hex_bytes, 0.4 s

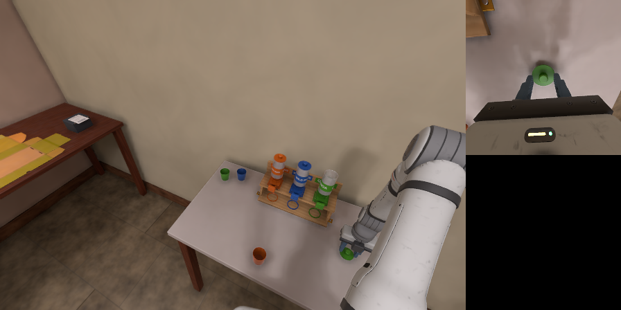R 454 824 386, 0 100 -1, 89 0 -45, 42. Base. Camera 856, 0 65 76, 100 0 0

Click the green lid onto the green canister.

7FC7FF83C8008008009E7800800800
